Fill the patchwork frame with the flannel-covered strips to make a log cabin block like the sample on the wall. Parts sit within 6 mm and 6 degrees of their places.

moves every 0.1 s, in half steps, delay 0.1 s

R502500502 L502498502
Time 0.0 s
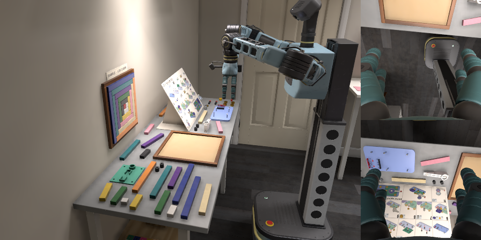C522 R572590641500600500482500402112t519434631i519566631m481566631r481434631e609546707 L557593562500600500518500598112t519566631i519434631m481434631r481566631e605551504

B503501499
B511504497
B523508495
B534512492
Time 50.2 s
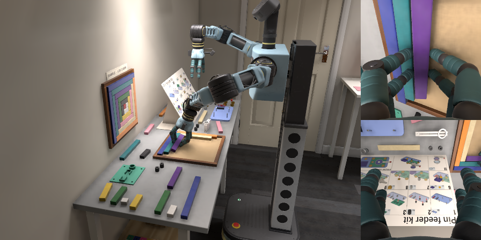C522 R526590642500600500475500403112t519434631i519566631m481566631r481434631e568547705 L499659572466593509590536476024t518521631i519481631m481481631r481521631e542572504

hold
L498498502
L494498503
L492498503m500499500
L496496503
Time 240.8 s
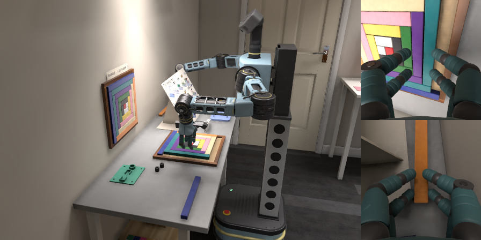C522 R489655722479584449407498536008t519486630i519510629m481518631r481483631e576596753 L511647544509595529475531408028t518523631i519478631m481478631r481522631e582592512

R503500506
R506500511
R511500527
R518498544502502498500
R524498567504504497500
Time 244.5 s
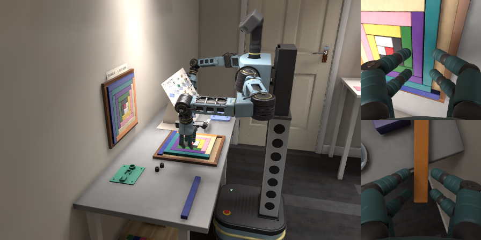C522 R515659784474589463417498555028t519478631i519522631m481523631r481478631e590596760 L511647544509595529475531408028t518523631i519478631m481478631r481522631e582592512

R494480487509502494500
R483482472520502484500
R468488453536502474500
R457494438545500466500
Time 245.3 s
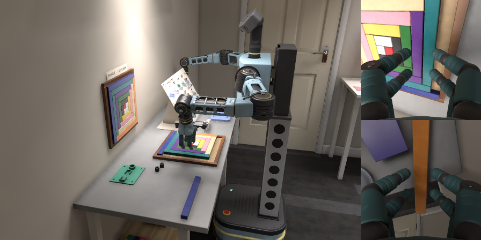C522 R506656772498600496417500556028t519478631i519522631m481523631r481478631e583590757 L511647544509595529475531408028t518523631i519478631m481478631r481522631e582592512

R499498494506500497500
hold
hold
hold
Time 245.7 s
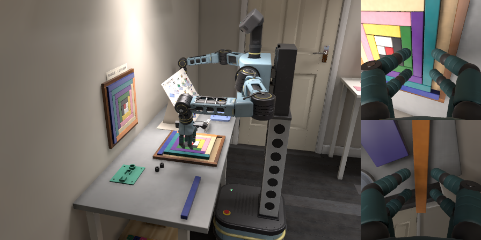C522 R506656770500600500417500556028t519478631i519522631m481523631r481478631e580590756 L511647544509595529475531408028t518523631i519478631m481478631r481522631e582592512

R502510502
R502522502
R502530502
R502528500
R502520500
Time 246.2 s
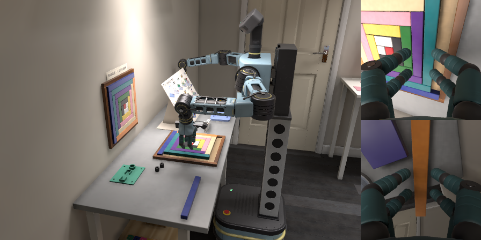C522 R506659770500600500417500556028t519478631i519522631m481523631r481478631e580591756 L511647544509595529475531408028t518523631i519478631m481478631r481522631e582592512

hold
hold
hold
Rt500504500i500495500m500494500r500506500
hold
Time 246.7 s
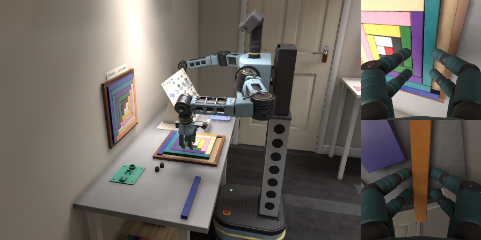C522 R506662770500600500417500556028t519478631i519522631m481523631r481478631e579592755 L511647544509595529475531408028t518523631i519478631m481478631r481522631e582592512

Rt500504500i500495500m500494500r500506500
Rt500504500i500499500m500499500r500501500
Rt500502499i500495498m500494498r500506498
Rt500503499i500493498m500492497r500508497
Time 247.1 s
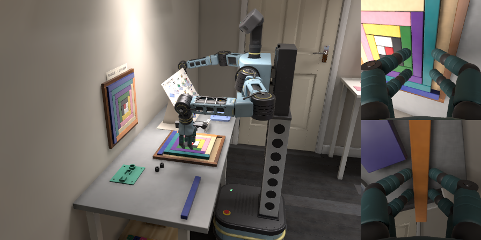C522 R506662770500600500417500556021t519481631i519519631m481519632r481481632e579592755 L511647544509595529475531408028t518523631i519478631m481478631r481522631e582592512

R502498500
R502490500
R504478499t500503499
R518456501
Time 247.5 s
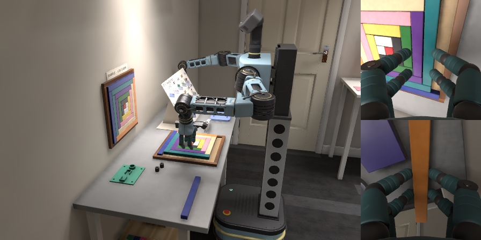C522 R506662770500600500417500556020t519482631i519518631m481518631r481482631e579592756 L511647544509595529475531408028t518523631i519478631m481478631r481522631e582592512

R535436500e542468521
R564420497
R590416493
R610414479
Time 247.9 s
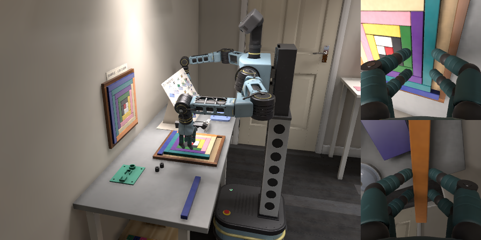C522 R510652770500600500417499556020t519482631i519518631m481518631r481482631e586587759 L511647544509595530475531408028t518523631i519478631m481478631r481522631e582592512

R618414468
R624420455
R627434446
R628456442
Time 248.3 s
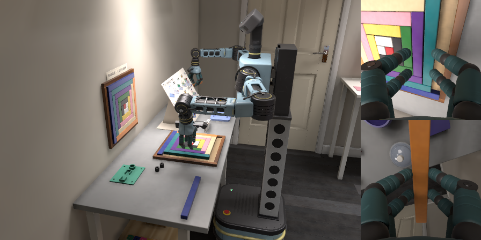C522 R530637766499600501417499556020t519482631i519518631m481518631r481482631e607585763 L511647544509595530475531408028t518523631i519478631m481478631r481522631e582592512

R624476441
R600492432
R568498422
R532500401
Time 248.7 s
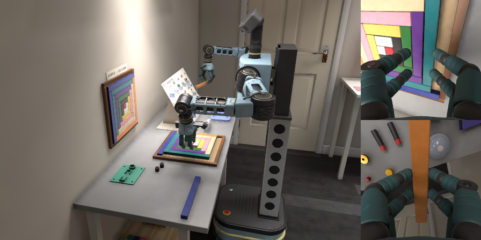C522 R551632756499600501417498556020t519482631i519518631m481518631r481482631e627587762 L511647544509595530475531408028t518523631i519478631m481478631r481522631e581592512

R504500382
R489500366
R485500361
R484500359e406482510
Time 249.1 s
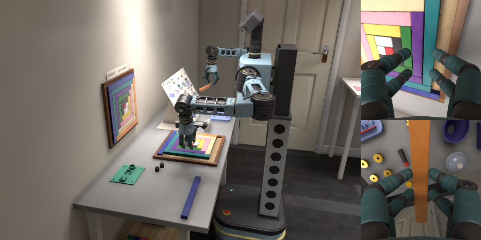C522 R554632737500600501417499556020t519482631i519518631m481518631r481482631e625586762 L511647544509595529475531408028t518523631i519478631m481478631r481522631e581592512

R484500359e393474506
R484500357e376470497
R484500357e366470486
R484504357e357468469
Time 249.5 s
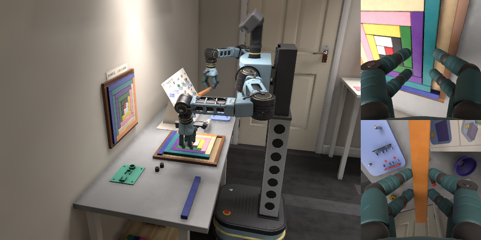C522 R551632712500600501417499556020t519482631i519518631m481518631r481482631e607583763 L511647544509595529475531408028t518523631i519478631m481478631r481522631e581592512

R484514359
R486534369
R489554384
R494566418
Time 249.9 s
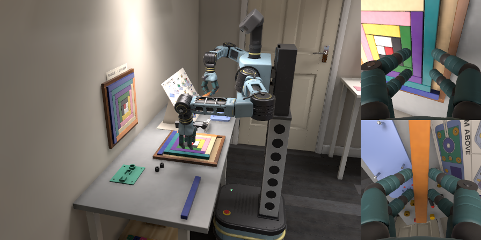C522 R547634688500600501417499556020t519482631i519518631m481518631r481482631e582578756 L511647544509595529475531408028t518523631i519478631m481478631r481522631e581592512

R498566452
R500550478
R503530491
R502512498
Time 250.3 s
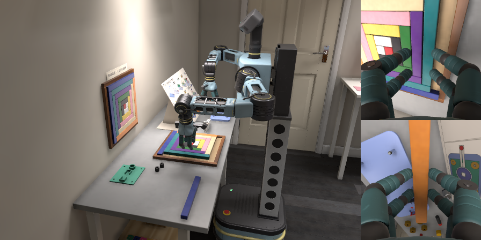C522 R546645677501600501417500556020t519482631i519518631m481518631r481482631e570582749 L511647544509595529475531408028t518523631i519478631m481478631r481522631e582592512

R502504500
hold
hold
hold
B499503502
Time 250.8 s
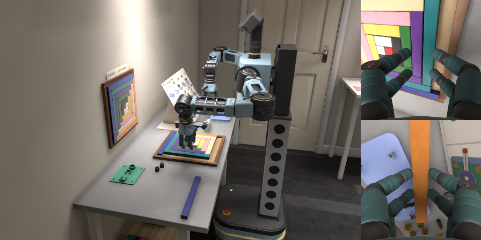C522 R546647677500600500417500556020t519482631i519518631m481518631r481482631e569583749 L511647544509595530475531408028t518523631i519478631m481478631r481522631e582592512

B495511508
B488522517
B482534527
B477543534
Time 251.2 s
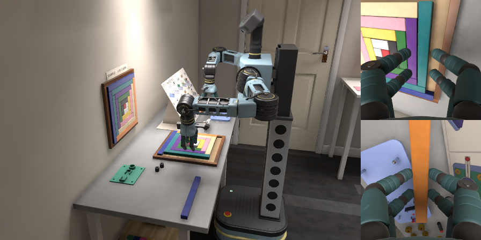C522 R546647672500600499416501554020t519482631i519518631m481518631r481482631e568583743 L514647538508595529477530407028t518523631i519478631m481478631r481522631e586592507

B473550539
B471554543
B470556544
B470555543
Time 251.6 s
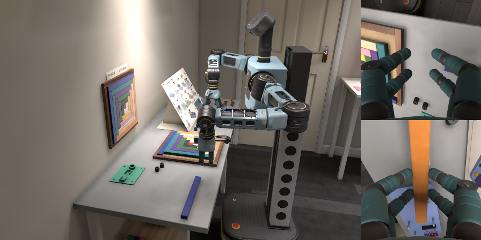C522 R548647640500600500410500544020t519482631i519518631m481518631r481482631e561583715 L532647503505595530488531406028t518523631i519478631m481478631r481522631e606592482

B472551540
B476544536
B481536530
B486526521
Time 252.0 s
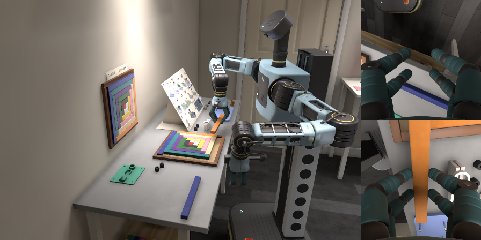C522 R554646607500600501406500533020t519482631i519518631m481518631r481482631e558583684 L555648469501595531500531405028t518523631i519478631m481478631r481522631e631592458

B493515512
hold
hold
hold
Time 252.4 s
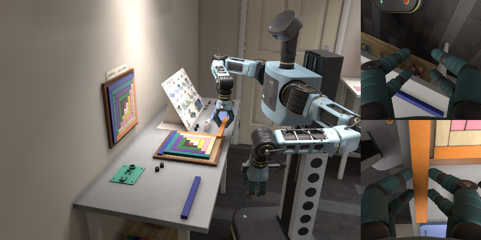C522 R557647596500600500404500529020t519482631i519518631m481518631r481482631e558583673 L564647459499595531504531405028t518523631i519478631m481478631r481522631e640592450

hold
hold
hold
hold
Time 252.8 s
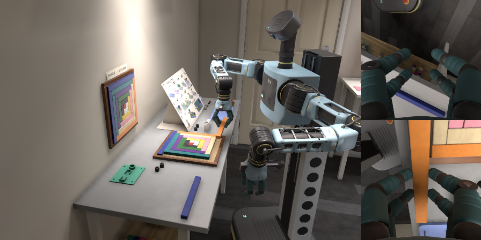C522 R557647597500600500404500529020t519482631i519518631m481518631r481482631e558583673 L563647460500595531504531405028t518523631i519478631m481478631r481522631e640592450

hold
R500498498
R498496488500500502500
R489496459501498508500
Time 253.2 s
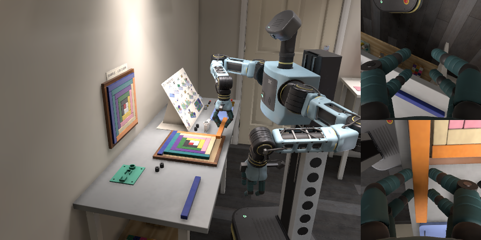C522 R557647597500600500404500529020t519482631i519518631m481518631r481482631e557583673 L563647460500595531504531405028t518523631i519478631m481478631r481522631e640592450

R477496427504498513500
R466498394505498519500
R461500375506498523500
R464508382504496524500e462494369
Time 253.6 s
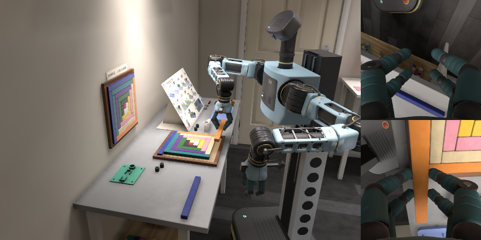C522 R553646586494600503404493528020t519482631i519518631m481518631r481482631e551582660 L563647460500595531504531405028t518523631i519478631m481478631r481522631e640592450

R474516407503496518500e478496392
R484530444500498512500
R494540475
R499536494
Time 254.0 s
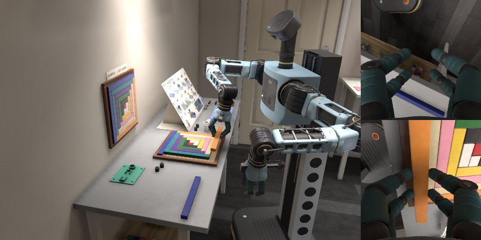C522 R547649569483598506405482526020t519482631i519518631m481518631r481482631e545581640 L563647459500595531504531405028t518523631i519478631m481478631r481522631e640592450

hold
hold
R502500502i500494498m500494498r500507498
R502500502
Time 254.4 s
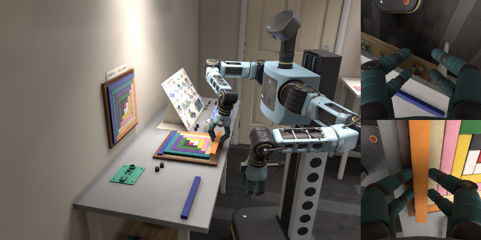C522 R547654568482598505405481526020t519482631i519518631m481518631r481482631e545584639 L563647459500595531504531405028t518523631i519478631m481478631r481522631e640592450

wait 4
R504504501
R506512499498502500500
R506516499
R502516502
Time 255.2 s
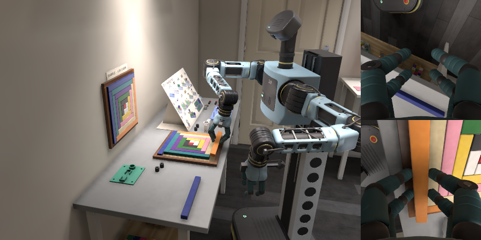C522 R547655567482598505405481526020t519482631i519518631m481518631r481482631e545584639 L563647459500595531504531405028t518523631i519478631m481478631r481522631e640592450

R499510504
R497506505
R497504505
R501504504
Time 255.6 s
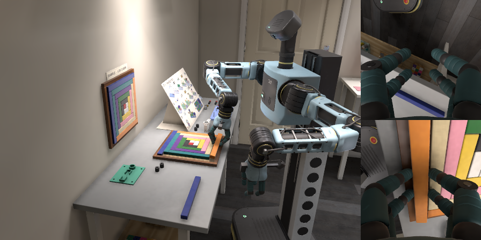C522 R547657567482598504405481527020t519482631i519518631m481518631r481482631e545585639 L563647459500595531504531405028t518523631i519478631m481478631r481522631e640592450

R503504508
R506502509
hold
hold
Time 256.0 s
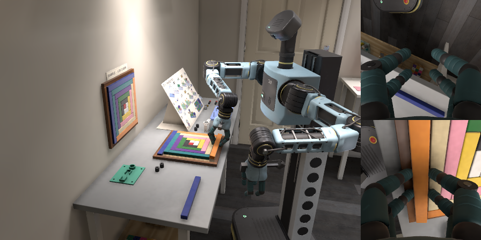C522 R547658568482598504405481527020t519482631i519518631m481518631r481482631e545586639 L563647459500595531504531405028t518523631i519478631m481478631r481522631e640592450

hold
hold
Rt500502499i500497499m500497499r500503499 L494498503498496500500
R500498502t500501500i500501500m500501500r500501500 L485498507496488501500
R500488502t500498500i500502500m500502500r500498500 L462498513492470499500
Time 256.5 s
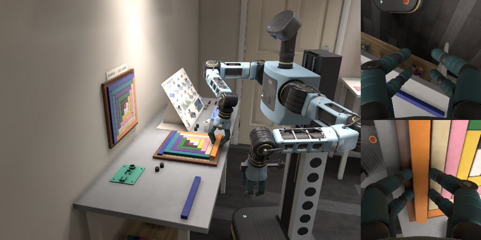C522 R547658569482598504405481527020t519481631i519518631m481518631r481482631e545586640 L563647459499595531504531405028t518523631i519478631m481478631r481522631e639592450

R501472504t500496500i500503500m500503500r500497500 L436498519488450498500
R501444506t500497500 L415498525485434496500
R500424514t500499500i500503500m500502500r500497500 L401498529483426495500
R499430543500500498500i500502500e511462551 L396498530483422493500
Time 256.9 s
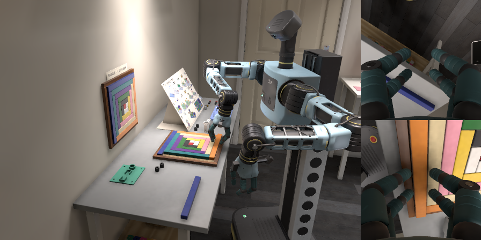C522 R547653569482598504406481527026t519478631i519520631m481521631r481479631e545584641 L553647462494597524528524407028t518523631i519478631m481478631r481522631e633591448

R495452576499500496500m500501500 L394498530483420493500
R491476615499500492500t500499500 L392496531484420491500
R489490640498500490500 L392496531484420489500
R490498654498500490500 L394498530487422486500
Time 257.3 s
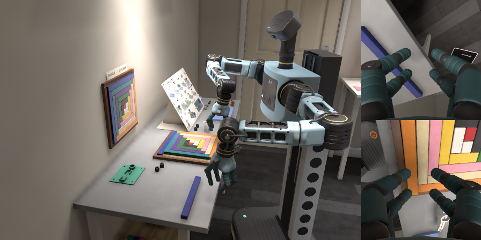C522 R546644580484599503405483527028t519478631i519522631m481522631r481477631e548579654 L534648466492599510569513429028t518523631i519478631m481478631r481522631e614588447

R490502658498500490500e596508648 L399500527490426488500e370480536
R491502660498500490500 L420514522492440489500
R491500660500500490500 L443528514493456493500
R491500660500500488500 L471540507495474497500
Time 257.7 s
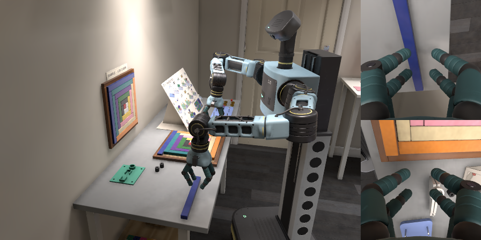C522 R543644606489599501404489527029t519477631i519522631m481522631r481477631e564581680 L517648470499600502594502465028t518523631i519478631m481478631r481522631e592585452

R491502660500500488500 L489544504
R490502656500502490500 L498532500
R491502648500502490500 L500516500
R494502621501500492500
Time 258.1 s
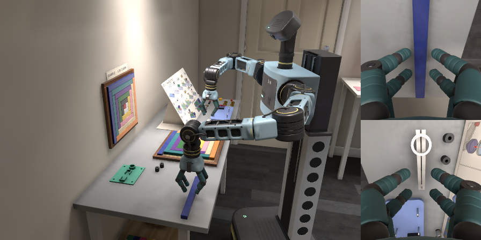C522 R541644634496600500404496527029t519477631i519522631m481522631r481477631e587585697 L513655471501600500597499476028t518523631i519478631m481478631r481522631e586586455

R497502588501500494500
R498502551
hold
hold
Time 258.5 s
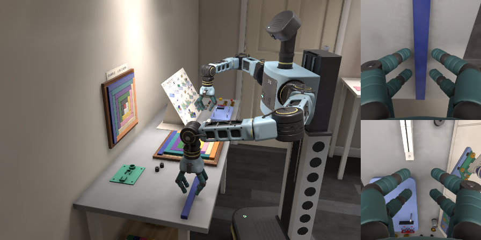C522 R540644651500600499404500527029t519477631i519522631m481522631r481477631e599587701 L513656471500600500597500475028t518523631i519478631m481478631r481522631e586586455

hold
hold
L502510500
L500520500
L500528500
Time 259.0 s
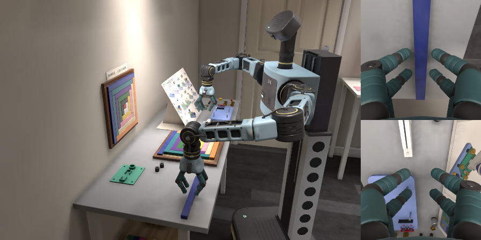C522 R540644651500600500404500527029t519477631i519522631m481522631r481477631e599587701 L512656471500600500597500475028t518523631i519478631m481478631r481522631e586586455

L502528500
L502520500
hold
R502498502
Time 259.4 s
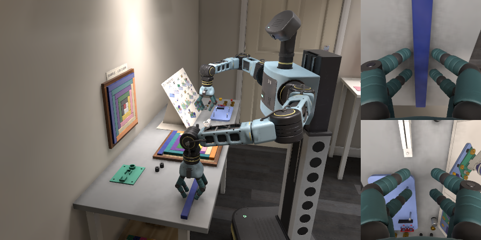C522 R540644651500600500404500527029t519477631i519522631m481522631r481477631e599587701 L512661471500600500597500475028t518523631i519478631m481478631r481522631e585588455

hold
hold
Lt500495500i500505500m500504500r500495500
hold
Lt500495500i500505500m500504500r500495500
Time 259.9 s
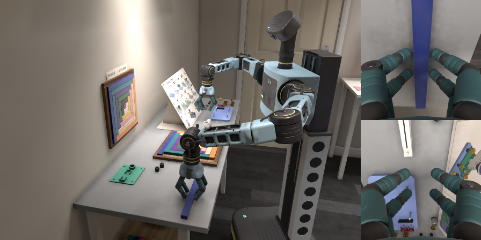C522 R540644652500600500404500527029t519477631i519522631m481522631r481477631e599587701 L512662471500600500597500475024t518520631i519480631m481480631r481520631e585588455

Lt500496500i500501500m500504500r500499500
Lt500498499i500504499m500503499r500496499
L502500500t500496499i500508498m500506498r500493498
L502498500t500497498i500508497
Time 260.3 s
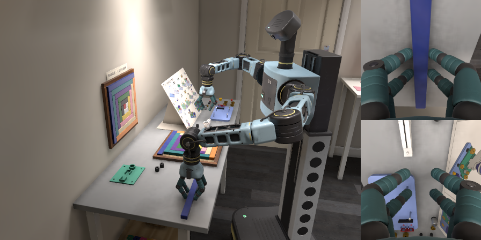C522 R540644652500600500404500527029t519477631i519522631m481522631r481477631e599587701 L512661471500600500597500475021t518518631i519481631m481481631r481518631e585588455

L502488500
L502472500
L503442504t500496499i500506498
L502418510500494500500
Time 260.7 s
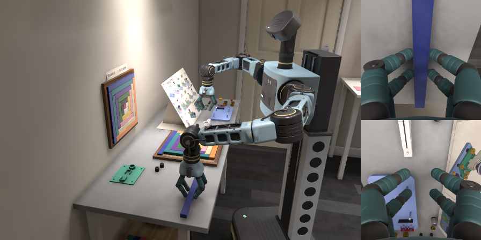C522 R540644652500600500404500527029t519477631i519522631m481522631r481477631e599587701 L512659471500600500597500475020t518518630i519483631m481482631r481518631e585588455

L501422528500480498500
L499442553499464494500
L498468582499446492500e463484522
L497486604500432490500e454482530
